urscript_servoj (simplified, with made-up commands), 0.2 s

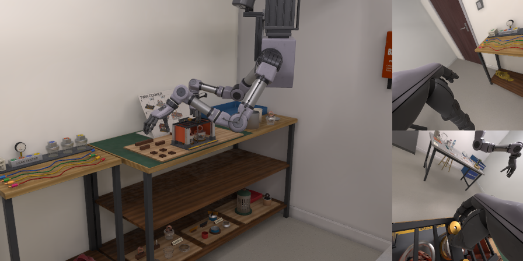R joints 29 20 73 56 -113 -99, 491 -336 187, 0 1 -100, -25 97 1, 38, tips 15 20 124, 23 73 126, 5 74 125, -11 40 66, -27 37 60. L joints 22 19 100 0 -84 34, 578 428 327, 12 -3 -99, -83 -55 -9, 96, tips 15 12 123, 26 -105 124, 5 -106 125, -16 -106 122, -40 -102 103. Torso joints 769. Base. Camera 76 2350 897, 15 -95 -28, -99 -16 0
right: servoj([0.5101, 0.3539, 1.2654, 0.9777, -1.9639, -1.7242])
right: rq_move(153)
right: set_thumb([0.015, 0.020, 0.124])
right: set_index([0.023, 0.073, 0.126])
right: set_middle([0.005, 0.074, 0.125])
right: set_ring([-0.011, 0.040, 0.066])
right: set_little([-0.027, 0.037, 0.060])
left: servoj([0.3798, 0.3370, 1.7477, 0.0072, -1.4656, 0.5958])
left: rq_move(0)
left: set_thumb([0.015, 0.012, 0.123])
left: set_index([0.026, -0.105, 0.124])
left: set_middle([0.005, -0.106, 0.125])
left: set_ring([-0.016, -0.106, 0.122])
left: set_little([-0.040, -0.102, 0.103])
set_torso([0.769])
set_base([0.000, 0.000, 0.0000])

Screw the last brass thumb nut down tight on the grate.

right: servoj([0.5106, 0.3510, 1.2526, 0.9710, -1.9560, -1.7335])
right: rq_move(178)
right: set_thumb([0.015, 0.025, 0.124])
right: set_index([0.022, 0.068, 0.126])
right: set_middle([0.005, 0.070, 0.125])
right: set_ring([-0.011, 0.040, 0.067])
set_base([0.000, 0.000, -0.0001])
